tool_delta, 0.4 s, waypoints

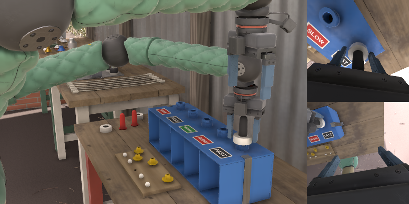R 205 212 794, 0 100 0, 37 0 -93, 110. L 255 420 1016, 0 100 0, 87 0 -49, 63. Base. Camera 611, -1 29 96, 100 2 0

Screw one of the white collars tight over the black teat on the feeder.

R500500500 L500500499501500432460 B500500500
